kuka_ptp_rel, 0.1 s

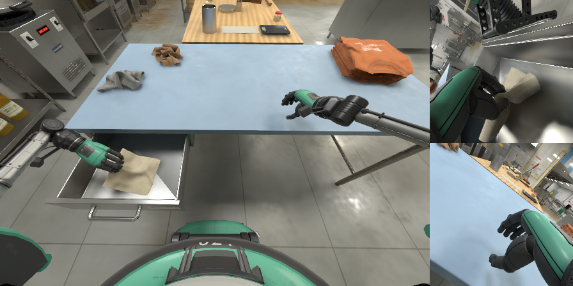R joints 59 75 -70 108 33 -26 56, 576 -296 853, 33 13 -93, 93 13 35, 45, tips 15 17 124, 21 77 125, 4 77 126, -13 77 122, -28 79 109. L joints 22 54 -15 68 100 -104 -133, 377 398 731, 7 -28 -96, 52 83 -20, 0, tips 16 -43 122, 21 -58 125, 4 -56 124, -12 -53 122, -27 -55 109. Torso joints 227. Base. Head 0 48. Camera 139 0 1265, 55 0 -83, 0 -100 0

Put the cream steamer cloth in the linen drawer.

R: GRIP(45.7)
L: PTP_REL {A1 0.43, A2 -0.29, A3 -0.30, A4 -0.90, A5 -0.36, A6 -0.07, A7 -0.59}
